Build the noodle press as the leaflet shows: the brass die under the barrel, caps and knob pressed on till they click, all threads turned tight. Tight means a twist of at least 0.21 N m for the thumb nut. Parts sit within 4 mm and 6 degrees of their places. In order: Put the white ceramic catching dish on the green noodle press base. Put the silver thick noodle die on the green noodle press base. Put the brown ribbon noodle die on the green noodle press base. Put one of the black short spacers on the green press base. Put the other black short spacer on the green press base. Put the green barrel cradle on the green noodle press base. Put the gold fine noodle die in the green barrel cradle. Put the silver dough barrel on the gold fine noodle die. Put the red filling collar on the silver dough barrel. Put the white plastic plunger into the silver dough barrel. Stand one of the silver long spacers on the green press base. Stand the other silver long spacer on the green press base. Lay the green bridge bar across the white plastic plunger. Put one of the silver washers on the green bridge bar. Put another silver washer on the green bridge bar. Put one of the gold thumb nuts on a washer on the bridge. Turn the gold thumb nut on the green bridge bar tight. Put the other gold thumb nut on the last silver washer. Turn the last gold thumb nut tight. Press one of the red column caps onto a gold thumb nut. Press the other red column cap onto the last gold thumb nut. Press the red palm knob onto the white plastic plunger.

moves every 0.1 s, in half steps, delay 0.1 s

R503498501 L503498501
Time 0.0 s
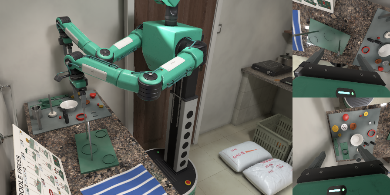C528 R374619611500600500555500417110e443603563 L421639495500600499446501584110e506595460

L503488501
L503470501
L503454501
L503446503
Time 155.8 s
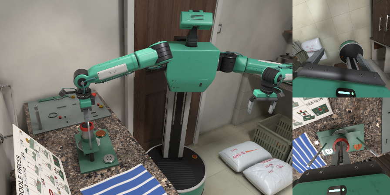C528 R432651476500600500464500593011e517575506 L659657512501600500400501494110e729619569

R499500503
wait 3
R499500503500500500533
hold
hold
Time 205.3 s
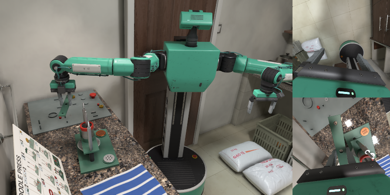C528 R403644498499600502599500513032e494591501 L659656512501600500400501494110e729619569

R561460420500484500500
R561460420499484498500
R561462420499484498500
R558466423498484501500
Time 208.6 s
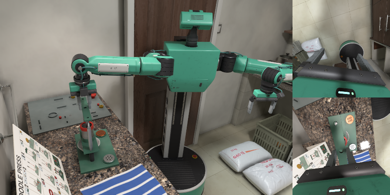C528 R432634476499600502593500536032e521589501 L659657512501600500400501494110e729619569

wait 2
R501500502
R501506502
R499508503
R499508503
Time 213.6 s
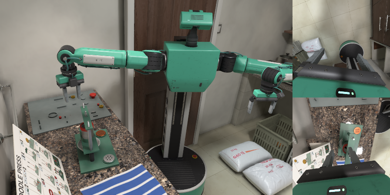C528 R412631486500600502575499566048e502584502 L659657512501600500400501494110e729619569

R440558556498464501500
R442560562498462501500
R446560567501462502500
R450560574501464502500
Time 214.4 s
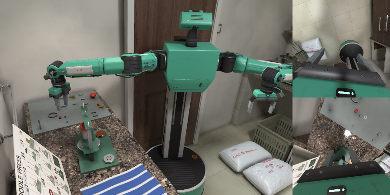C528 R390659515499600500529500596048e480590505 L659656512501600500400501494110e729619569

R483560587500462500500
R486560588500462500500
R488560590500464500500
R491558591500464500500
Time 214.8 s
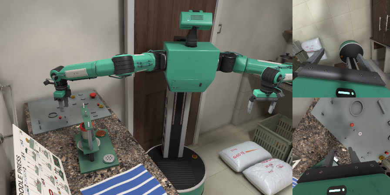C528 R386673534500600500501500600048e469592509 L659656512501600500400501494110e729619569

R493556586500466500500
R496548575502470499500
R498536561502476499500
R501526544500482500500
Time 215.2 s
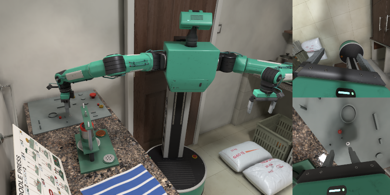C528 R384684549500600500479500598048e462594512 L659656512501600500400501494110e729619569

R502516527500490500500
R500506515500496500500
hold
hold
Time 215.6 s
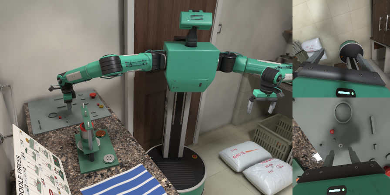C528 R384688555500600500470500595048e457595515 L659656512501600500400501494110e729619569

hold
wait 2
R504498501
hold
hold
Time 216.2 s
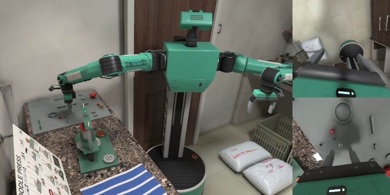C528 R385688555500600500470500595048e458595515 L659656512501600500400501494110e729619569

hold
R499516498500500500487
R499534498
R499540498
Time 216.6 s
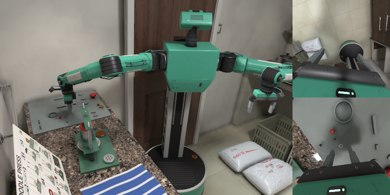C528 R385691555500600500470500595036e458596514 L659656512501600500400501494110e729619569

R500534500
R501518502
hold
R501498502
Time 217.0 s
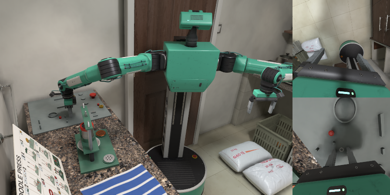C528 R384697554500600500470500595035e456599515 L659656512501600500400501494110e729619569

hold
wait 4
R501500502
R501502504
R499506504
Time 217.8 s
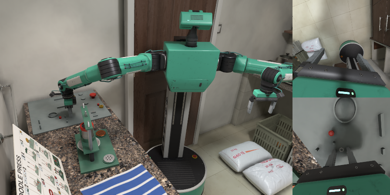C528 R384697554500600500470500595035e456600515 L659656512501600500400501494110e729619569

R499508504
R501506502
R501498502
hold
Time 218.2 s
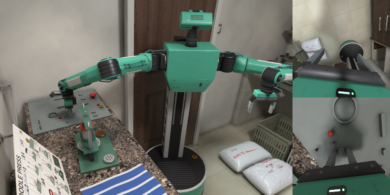C528 R384698555500600500470500595035e455600515 L659656512501600500400501494110e729619569

hold
hold
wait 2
R501498502500500500497
hold
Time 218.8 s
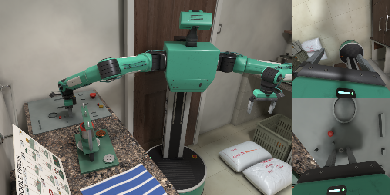C528 R384698555500600500470500595035e455600515 L659656512501600500400501494110e729619569

R501498502500500500497
hold
R501498502500500500497
hold
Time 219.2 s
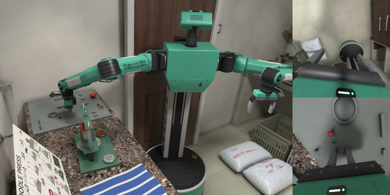C528 R384698555500600500470500595026e455600515 L659656512501600500400501494110e729619569

R501498502500500500497
hold
R501498502500500500497
hold
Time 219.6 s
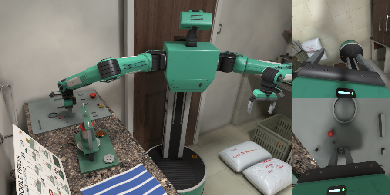C528 R384698555500600500470500595020e455600515 L659656512501600500400501494110e729619569

R501498502498500501497
hold
R501500502500500500497
hold
